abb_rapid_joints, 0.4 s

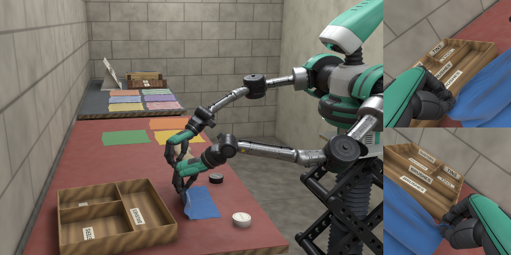R joints 86 17 -97 57 63 -31 45, 707 -15 111, 16 20 -97, 95 24 20, 0, tips 17 45 123, 23 57 126, 4 53 125, -12 49 121, -28 51 109. L joints 57 28 -37 61 55 -49 -1, 708 201 110, 15 -20 -97, -95 24 -20, 0, tips 12 -44 124, 21 -48 125, 3 -50 126, -13 -47 122, -27 -49 109. Torso joints 279. Base. Camera 868 1315 641, -16 -95 -28, -99 16 0
T_ROB_R: MoveAbsJ [85.8,17.2,-96.7,57.0,62.6,-31.5,44.8], vmax, fine, tool0;
T_ROB_R: g_MoveTo 0.0;
T_ROB_R: Set_thumb [16.6,45.4,122.6];
T_ROB_R: Set_index [22.5,56.6,126.2];
T_ROB_R: Set_middle [4.1,52.8,124.7];
T_ROB_R: Set_ring [-12.1,49.2,121.3];
T_ROB_R: Set_little [-28.0,51.3,109.1];
T_ROB_L: MoveAbsJ [56.8,27.6,-37.0,61.2,54.6,-49.2,-0.8], vmax, fine, tool0;
T_ROB_L: g_MoveTo 0.0;
T_ROB_L: Set_thumb [12.3,-44.0,123.9];
T_ROB_L: Set_index [20.8,-48.3,124.9];
T_ROB_L: Set_middle [3.3,-50.1,125.8];
T_ROB_L: Set_ring [-12.5,-46.9,121.9];
T_ROB_L: Set_little [-27.1,-49.1,109.5];
Set_torso [278.7];
Set_base [0.0,0.0,0.0];

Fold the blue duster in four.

T_ROB_R: MoveAbsJ [84.7,17.9,-97.5,59.7,59.6,-33.3,48.1], vmax, fine, tool0;
T_ROB_R: Set_thumb [17.6,64.8,113.4];
T_ROB_R: Set_index [20.2,40.9,120.0];
T_ROB_R: Set_middle [4.5,47.3,121.9];
T_ROB_R: Set_ring [-12.1,49.1,121.3];
T_ROB_R: Set_little [-27.9,51.3,109.1];
T_ROB_L: MoveAbsJ [54.2,28.9,-37.9,64.7,51.9,-50.3,2.4], vmax, fine, tool0;
T_ROB_L: Set_thumb [17.8,-69.5,111.9];
T_ROB_L: Set_index [19.3,-32.8,117.5];
T_ROB_L: Set_middle [4.6,-41.3,121.2];
T_ROB_L: Set_ring [-12.5,-47.6,121.1];
T_ROB_L: Set_little [-27.0,-49.1,109.5];
Set_base [-0.1,-0.1,0.0];
